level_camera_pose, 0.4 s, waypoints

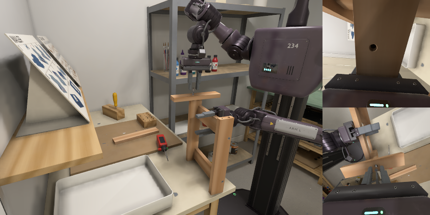R 137 199 762, -2 100 0, -99 -2 -14, 22. L 143 315 636, -95 2 -30, 2 100 0, 59. Base. Camera 574, 0 36 93, 100 1 0
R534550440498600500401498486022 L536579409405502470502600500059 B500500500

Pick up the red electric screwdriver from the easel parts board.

R534546440499600499401498486022 L536581410404503471504600498049
